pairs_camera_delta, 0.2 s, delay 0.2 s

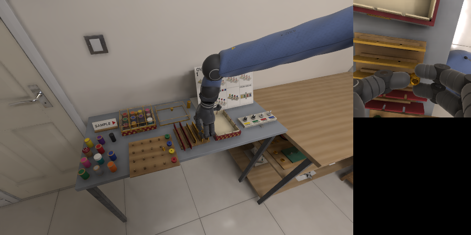R 131 77 761, -1 73 68, 38 64 -67, 4, tips 0 -14 158, 15 13 160, -15 12 160. Base. Head 4 43. Camera 654, 0 -73 -69

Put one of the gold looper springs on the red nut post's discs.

position x=+93 y=-29 z=+31 rotation rx=+0.0 ry=+8.0 rz=+7.0 grip=-4 thumb thumb_x=+0 thumb_y=+1 thumb_z=-1 index index_x=+0 index_y=-2 index_z=-1 middle middle_x=+0 middle_y=-2 middle_z=-1 | base forward=+0 left=+0 turn_left=+0.0 | head pan=-0.1 tilt=+0.0
